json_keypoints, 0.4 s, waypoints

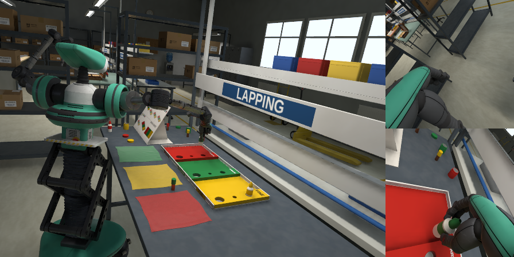R 220 -694 969, 1 1 -100, 100 -7 1, 23, tips 14 27 124, 23 66 125, 6 65 125, -10 43 56, -22 42 51. L 438 319 1311, 0 0 -100, -100 0 0, 96, tips 15 12 123, 21 -106 124, 4 -106 125, -13 -107 122, -28 -104 102. Base. Camera -1401 -720 1491, 96 5 -27, 9 -99 11
{"right": {"points": [218.0, -695.0, 1088.7, 198.1, -692.8, 968.5, 241.0, -695.7, 969.0], "thumb": [14.5, 27.3, 124.2], "index": [23.3, 66.0, 125.2], "middle": [5.9, 64.8, 125.5], "ring": [-10.0, 43.0, 56.0], "little": [-21.7, 41.5, 51.2]}, "left": {"points": [437.7, 319.6, 1431.3, 380.0, 319.4, 1311.1, 496.0, 319.4, 1311.4], "thumb": [15.0, 12.0, 123.1], "index": [21.1, -105.7, 124.2], "middle": [4.0, -106.2, 125.3], "ring": [-12.6, -106.9, 121.5], "little": [-28.1, -104.4, 102.2]}, "base": [0.0, 0.0, 0.000]}

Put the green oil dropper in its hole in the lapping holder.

{"right": {"points": [90.3, -765.3, 1083.3, 79.9, -757.1, 963.2, 104.4, -771.9, 963.4], "thumb": [15.5, 38.4, 121.4], "index": [22.6, 60.3, 124.3], "middle": [5.8, 60.0, 124.1], "ring": [-10.1, 43.2, 55.7], "little": [-21.3, 41.5, 51.2]}, "left": {"points": [437.9, 319.6, 1431.2, 380.2, 319.5, 1311.0, 496.2, 319.4, 1311.3]}}
